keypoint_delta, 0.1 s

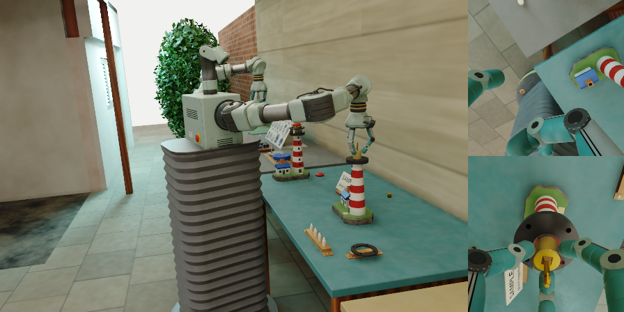R 452 356 1445, 0 100 1, -96 -1 27, 31, tips 0 -22 146, 21 12 146, -20 13 146. L 132 256 2229, -1 100 0, 99 1 14, 76, tips 0 -26 103, 49 -28 147, -49 -28 146. Base. Camera 643, -2 23 97, 100 7 0

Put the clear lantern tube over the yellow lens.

R500500500504500499496500501t500498500i502501500m498501500 L500500500505500500496500499t500499503i500500500m500500500 B500500500
